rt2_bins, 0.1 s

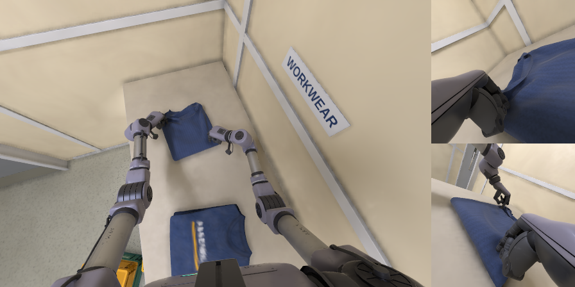R 538 -15 30, 8 32 -94, 62 72 30, 0, tips 21 45 80, 20 47 125, 5 43 75, -11 40 66, -27 38 60. L 684 247 31, 25 -19 -95, -85 44 -31, 0, tips 21 -44 80, 20 -47 124, 5 -44 74, -11 -40 66, -27 -38 60. Base. Camera 216 -6 802, 36 -4 -93, -11 -99 0

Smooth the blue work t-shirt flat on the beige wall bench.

0 128 128 126 128 128 128 255 128 128 128 128 128 128 128 128 128 128 128 128 128 128 128 128 128 126 128 128 128 255 128 128 128 128 128 128 128 128 128 128 128 128 128 128 128 128 128 128
